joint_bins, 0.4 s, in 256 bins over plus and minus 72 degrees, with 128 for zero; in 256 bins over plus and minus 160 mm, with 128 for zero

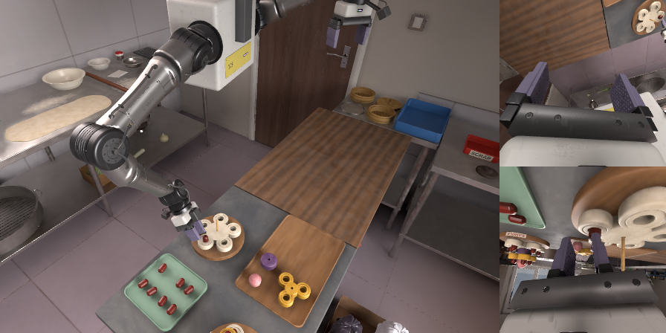R joints -19 75 -65 112 -40 -46 104, 148 -446 885, 54 -10 -84, -13 97 -20, 28. L joints 114 16 -86 96 -66 96 40, 449 -8 1462, 0 -2 -100, -68 -74 2, 94. Torso joints 571. Base. Camera 563 -977 1740, -30 71 -64, 91 41 3

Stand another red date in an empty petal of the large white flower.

133 125 117 125 134 96 75 75 128 128 128 128 128 128 128 255 129 128 128 128
